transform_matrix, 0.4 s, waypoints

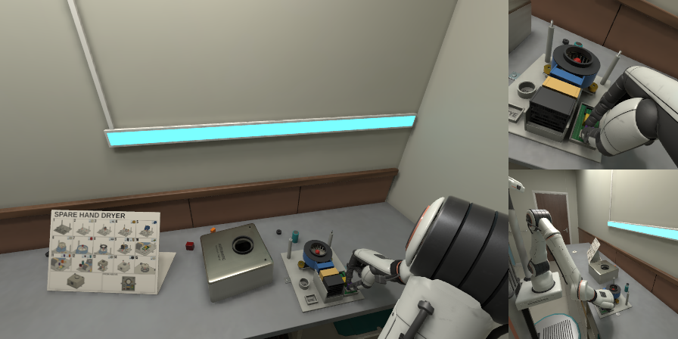R 418 -323 58, 9 23 -97, 99 -14 6, 0, tips 22 55 176, 23 78 178, 9 65 90, -15 60 80, -31 59 72. Base. Camera 29 133 776, 86 -21 -47, -24 -97 0
matrix: 0.117 0.989 0.089 0.418 0.963 -0.135 0.235 -0.323 0.245 0.059 -0.968 0.058; gripper: 0.000; thumb: 0.022 0.055 0.176; index: 0.023 0.078 0.178; middle: 0.009 0.065 0.090; ring: -0.015 0.060 0.080; little: -0.031 0.059 0.072
base: 0.000 0.000 0.000

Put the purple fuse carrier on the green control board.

matrix: 0.117 0.989 0.087 0.417 0.963 -0.134 0.234 -0.322 0.243 0.056 -0.968 0.048; gripper: 0.001; thumb: 0.028 0.100 0.154; index: 0.032 0.033 0.154; middle: 0.009 0.064 0.090; ring: -0.015 0.061 0.079
